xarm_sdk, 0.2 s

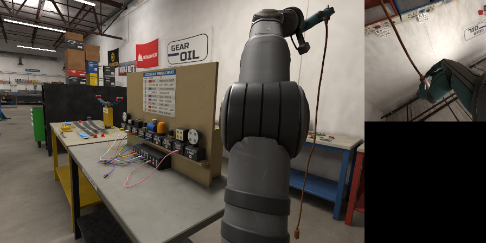R 433 -322 1600, -20 -89 40, 98 -22 0, 4, tips 14 26 91, 15 49 91, 5 38 52. Base. Camera -89 77 1383, 99 -4 -15, -4 -100 4
arm.set_servo_cartesian([432.7, -322.2, 1600.3, 0.7, 66.2, -102.0])
arm.set_gripper_position(47)
arm.move_thumb(14.5, 26.4, 90.5)
arm.move_index(15.2, 48.9, 91.4)
arm.move_middle(5.5, 37.9, 52.5)
base.move(0.0, 0.0, 0.0)

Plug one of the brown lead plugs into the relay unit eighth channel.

arm.set_servo_cartesian([433.1, -322.4, 1600.2, 0.6, 66.2, -102.1])
arm.set_gripper_position(0)
arm.move_thumb(14.6, 31.5, 88.5)
arm.move_index(15.9, 43.4, 89.2)
arm.move_middle(5.5, 38.0, 52.4)
base.move(2.4, 65.0, -4.6)
